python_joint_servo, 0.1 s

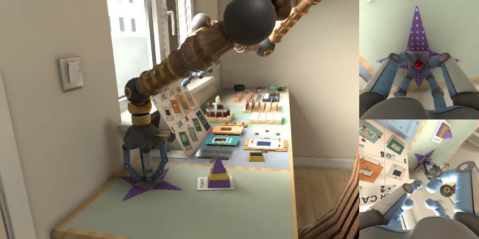R joints 43 47 -81 110 62 -74 -18, 652 43 292, 17 59 -79, 22 76 62, 14, tips 0 0 178, 34 0 132, 0 34 132, -34 0 132. L joints 46 62 -105 70 67 -68 -29, 724 327 29, 0 -1 -100, -48 88 -1, 25, tips 0 22 178, 23 0 179, 0 -23 178, -22 0 178. Torso joints 485. Base. Camera 355 1177 444, 27 -93 -25, -96 -26 -7
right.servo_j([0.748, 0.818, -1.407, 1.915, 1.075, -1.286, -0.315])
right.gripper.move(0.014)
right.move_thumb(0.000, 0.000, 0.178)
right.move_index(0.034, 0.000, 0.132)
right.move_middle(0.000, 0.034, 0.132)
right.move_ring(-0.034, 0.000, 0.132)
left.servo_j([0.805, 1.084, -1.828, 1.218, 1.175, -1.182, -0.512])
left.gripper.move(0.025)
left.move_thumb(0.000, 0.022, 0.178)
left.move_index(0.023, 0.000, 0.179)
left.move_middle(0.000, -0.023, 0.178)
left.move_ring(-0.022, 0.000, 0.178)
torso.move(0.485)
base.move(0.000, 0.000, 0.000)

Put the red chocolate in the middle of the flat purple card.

right.gripper.move(0.015)
right.move_middle(0.000, 0.035, 0.132)
right.move_ring(-0.035, 0.000, 0.132)
left.servo_j([0.799, 1.075, -1.828, 1.201, 1.170, -1.174, -0.517])
left.gripper.move(0.010)
left.move_thumb(0.000, 0.018, 0.177)
left.move_index(0.017, 0.000, 0.176)
left.move_middle(0.000, -0.017, 0.176)
left.move_ring(-0.017, 0.000, 0.176)
